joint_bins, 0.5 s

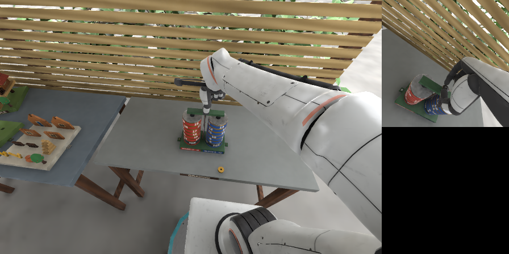R joints -23 -16 123 -34 48 24, 509 160 276, 0 1 -100, 100 0 0, 8, tips 24 46 155, 25 85 157, 9 64 89, -14 62 79, -31 59 72. Torso joints 475. Base. Camera 16 166 736, 63 8 -77, 12 -99 0

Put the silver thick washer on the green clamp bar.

128 129 131 127 124 132 0 128 128 128 128 128 128 128 128 128 128 128 128 128 128 128 128 128 128 128
